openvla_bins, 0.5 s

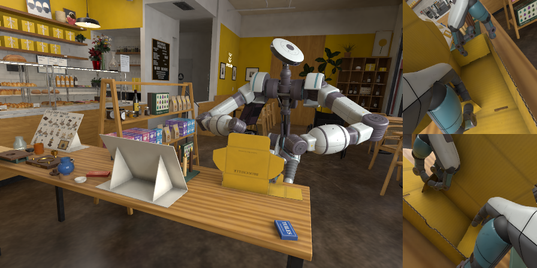R 178 193 1344, -16 96 23, -17 20 -96, 63, tips 21 1 153, 21 115 154, 9 54 93. L 334 257 1229, -4 98 20, 99 6 -9, 0, tips 25 -47 132, 28 -66 133, 9 -57 75. Base. Camera 530, 4 -98 -21

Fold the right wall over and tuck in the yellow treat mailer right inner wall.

122 129 125 129 142 125 136 128 128 128 128 128 128 128 128 128 128 128 128 128 128 128 0 128 128 128 128 128 128 128 128 128 128 128 128
